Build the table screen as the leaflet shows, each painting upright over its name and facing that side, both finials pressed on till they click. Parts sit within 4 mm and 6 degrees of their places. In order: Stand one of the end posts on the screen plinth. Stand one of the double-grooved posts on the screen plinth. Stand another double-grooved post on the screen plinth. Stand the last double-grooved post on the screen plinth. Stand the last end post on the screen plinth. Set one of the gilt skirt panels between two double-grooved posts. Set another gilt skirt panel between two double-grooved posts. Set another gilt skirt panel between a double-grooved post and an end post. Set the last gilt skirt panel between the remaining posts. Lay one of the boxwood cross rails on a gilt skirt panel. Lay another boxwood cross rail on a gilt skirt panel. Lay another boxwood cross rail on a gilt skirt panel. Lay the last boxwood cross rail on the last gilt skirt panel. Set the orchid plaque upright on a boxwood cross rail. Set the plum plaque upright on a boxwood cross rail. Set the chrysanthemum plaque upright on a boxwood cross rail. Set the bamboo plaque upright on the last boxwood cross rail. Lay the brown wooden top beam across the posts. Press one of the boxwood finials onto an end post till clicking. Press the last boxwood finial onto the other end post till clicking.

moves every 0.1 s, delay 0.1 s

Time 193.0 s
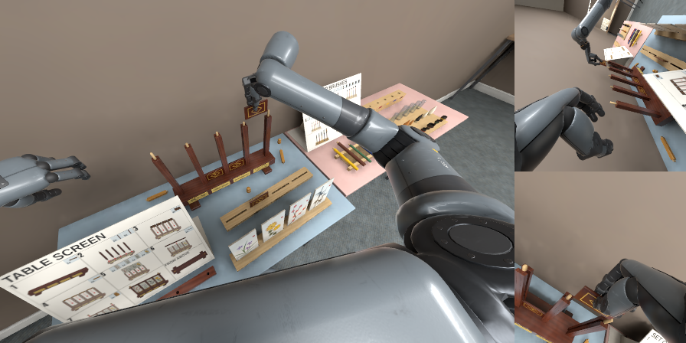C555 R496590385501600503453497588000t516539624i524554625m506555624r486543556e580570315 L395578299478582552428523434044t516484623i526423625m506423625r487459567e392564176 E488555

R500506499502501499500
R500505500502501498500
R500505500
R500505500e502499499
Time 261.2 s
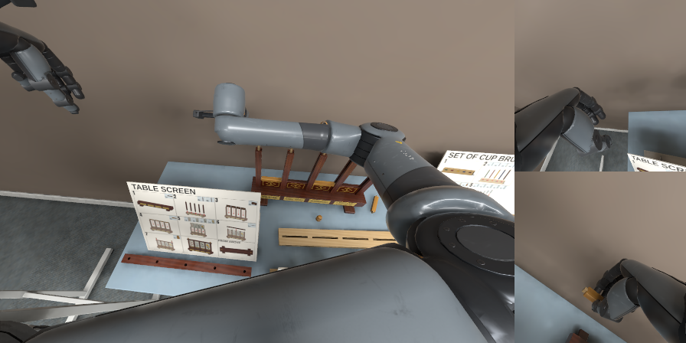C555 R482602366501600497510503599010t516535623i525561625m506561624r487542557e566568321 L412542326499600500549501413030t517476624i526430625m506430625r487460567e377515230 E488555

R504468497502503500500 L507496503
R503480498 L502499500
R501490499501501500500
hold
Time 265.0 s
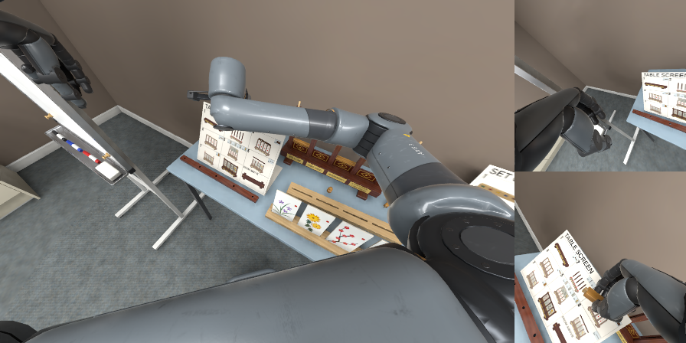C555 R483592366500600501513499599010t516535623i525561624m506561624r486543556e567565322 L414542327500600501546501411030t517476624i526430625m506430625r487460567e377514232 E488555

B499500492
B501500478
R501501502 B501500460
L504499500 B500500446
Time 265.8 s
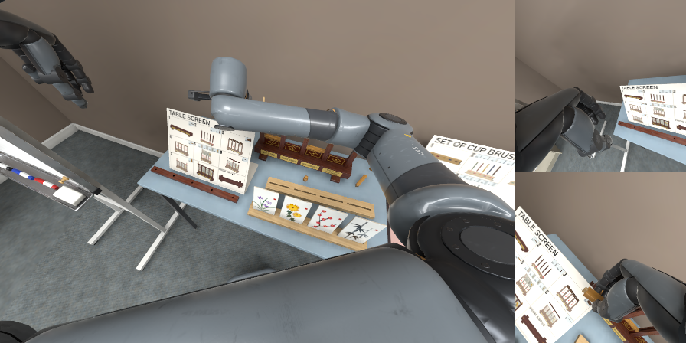C555 R484592366500600500513500599010t516535623i525561624m506561624r486543556e569565320 L415542327500600501546501411030t517476624i526430625m506430625r487460567e377514235 E488555

B500500443
B500500453
B500500467
R499499499 L499500498 B500500484
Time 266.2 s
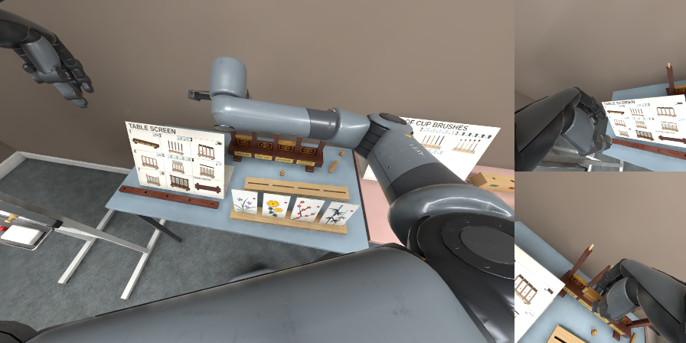C555 R484592366500600500513500599010t516535623i525561624m506561624r486543556e568565321 L415542327500600500546501411030t517476624i526430625m506430625r487460567e377514233 E488555

R497499499 L497500498
hold
hold
hold
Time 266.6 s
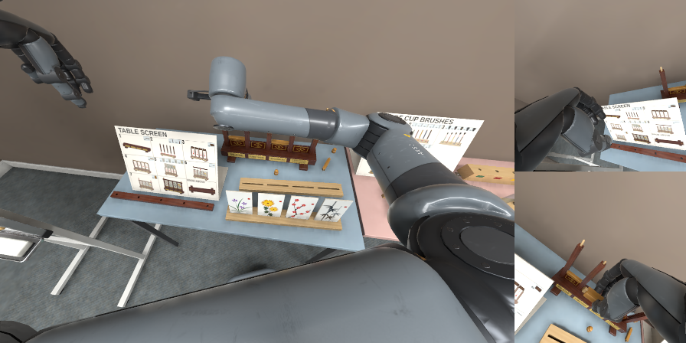C555 R484592366500600500513500599010t516535623i525561624m506561624r486543556e567565322 L414542327500600501546501411030t517476624i526430625m506430625r487460567e378514232 E488555

L502500500
hold
Rt505531486m500483492
R499500499
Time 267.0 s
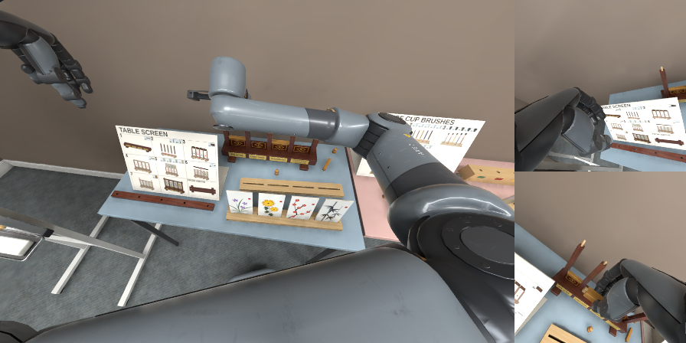C555 R483592366500600500513500599010t516535623i525561624m506561624r486543556e567565321 L414542326500600501546501411030t517476624i526430625m506430625r487460567e377514232 E488555

hold
hold
R502500504
R505501511
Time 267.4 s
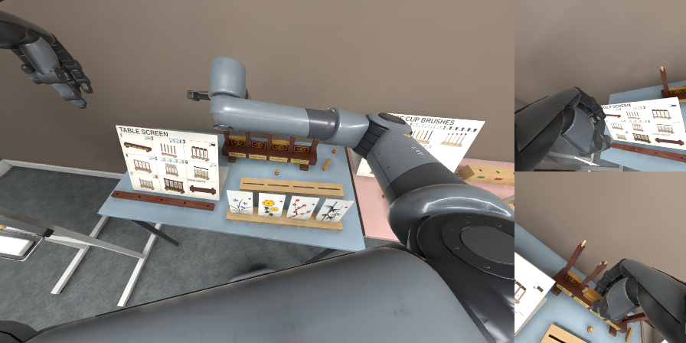C555 R484592366501600500513500599010t516535623i525561624m506561624r486543556e567565322 L414542326500600501546501411030t517476624i526430625m506430625r487460567e378514232 E488555

R508501521
R512502532
R515501541
R518500547
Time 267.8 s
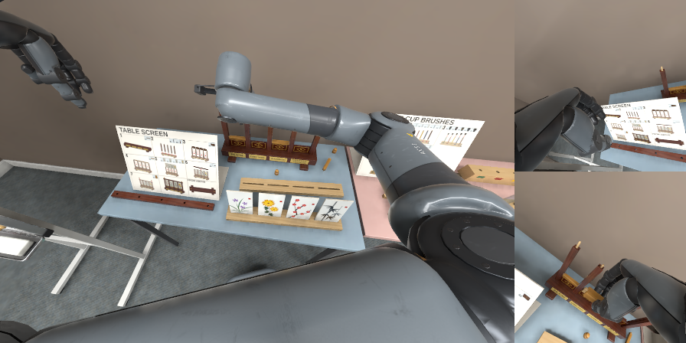C555 R487593375501600500513500599010t516535623i525561624m506561624r486543556e568564322 L414542327500600501546501411030t517476624i526430625m506430625r487460567e378514232 E488555

R518500548e499490503
R517501547
R515503540
R511506530
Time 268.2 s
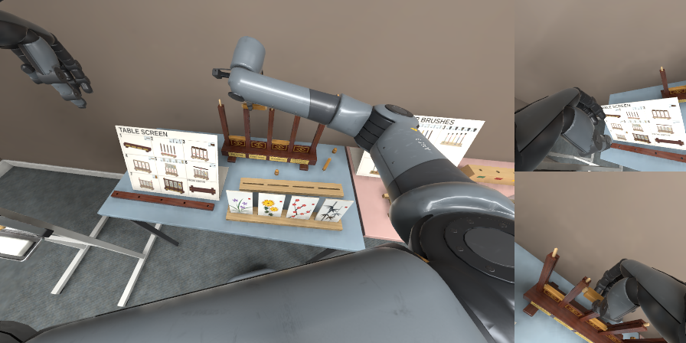C555 R495594398501600499513501599010t516535623i525561624m506561624r486543556e566560323 L414542326500600501546501411030t517476624i526430625m506430625r487460567e377514232 E488555

R507508519
R503508509
R501505503
R501502500
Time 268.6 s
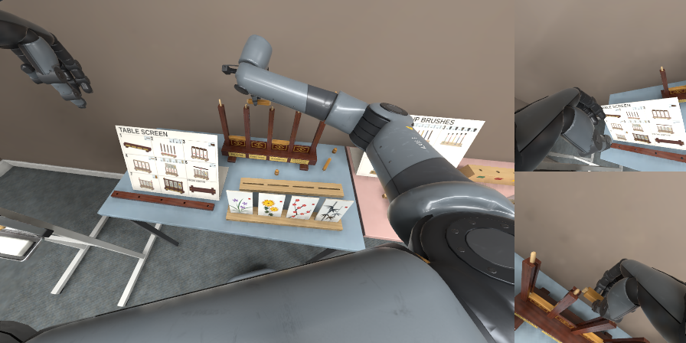C555 R498597405501600500513500599010t516535623i525561624m506561624r486543556e565561323 L414542326500600501546501411030t517476624i526430625m506430625r487460567e378514232 E488555

hold
hold
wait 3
R500500500
R501502500501500504500
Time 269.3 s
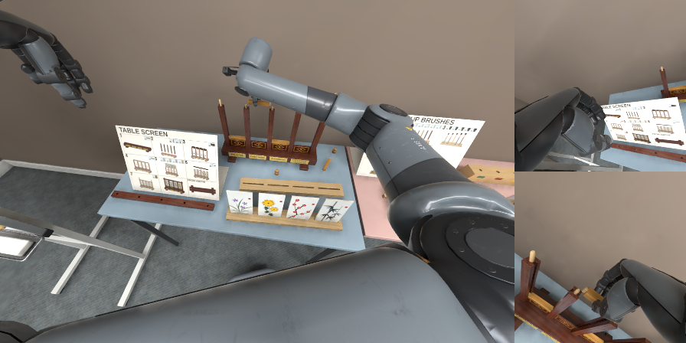C555 R498597405501600500513500599010t516535623i525561624m506561624r486543556e565561323 L414542326500600501546501411030t517476624i526430625m506430625r487460567e378514232 E488555

R502503499501500508500
R502503499501500508500
R501503500501500506500
R500504500
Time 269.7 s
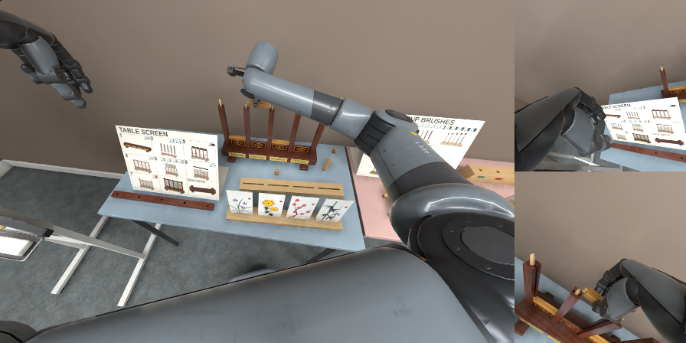C555 R498599405490599502513500599010t516535623i525561624m506561624r486543556e569564321 L414542326500600501546501411030t517476624i526430625m506430625r487460567e377514232 E488555

R500505500500500501500
R499505500
R501504500
R503504499
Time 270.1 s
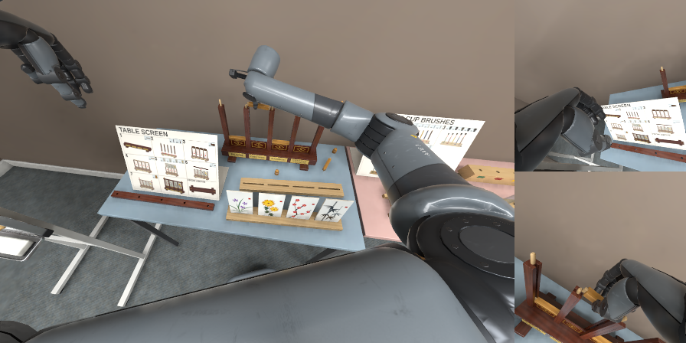C555 R498601405489599502513500599010t516535623i525561624m506561624r486543556e570565321 L414542326500600501546501411030t517476624i526430625m506430625r487460567e378514232 E488555

R504504499
R502504500
R500505500
R499506500
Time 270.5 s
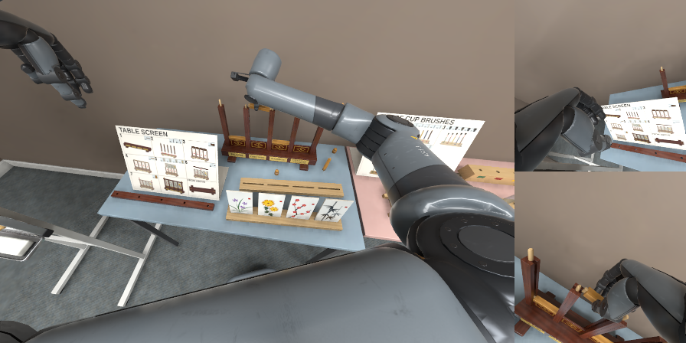C555 R499603405489599502513500599010t516535623i525561624m506561624r486543556e570566320 L414542326500600501546501411030t517476624i526430625m506430625r487460567e377514232 E488555

R500506500500500499500
R500505500500500497500
R499504500499500496500
R498502500499500497500
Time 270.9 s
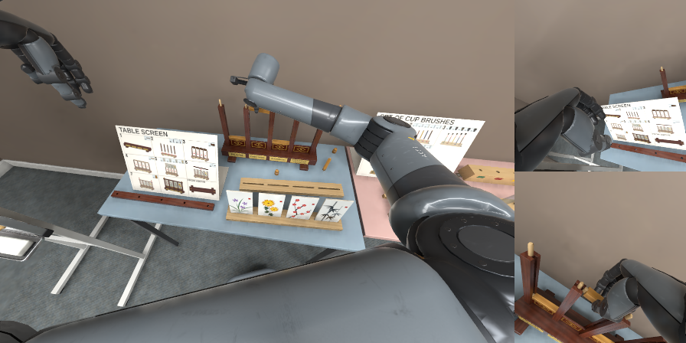C555 R499605405492600501513500599010t516535623i525561624m506561624r486543556e569566320 L414542326500600501546501411030t517476624i526430625m506430625r487460567e377514232 E488555

hold
hold
hold
R500503499500500498500
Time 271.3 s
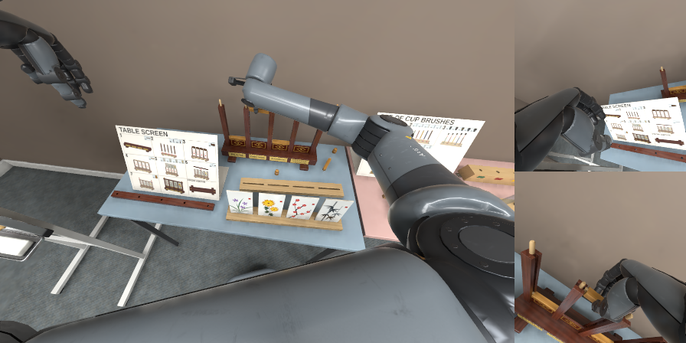C555 R499606405494600501513500599010t516535623i525561624m506561624r486543556e568566321 L414542326500600501546501411030t517476624i526430625m506430625r487460567e378514232 E488555

R499508500500500496500
R497517500500500495500e492501502
R497527500500501495500e492504500
R498536500
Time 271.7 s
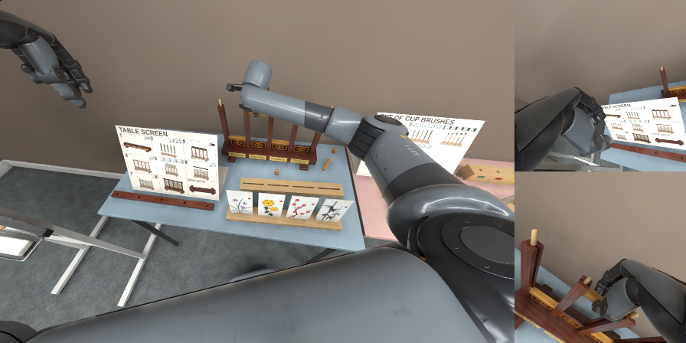C555 R498613405501600500513499599010t516535623i525561624m506561624r486543556e565567321 L414542326500600501546501411030t517476624i526430625m506430625r487460567e378514232 E488555

R500542500500500499500
R500545500
R500546500
R500544499
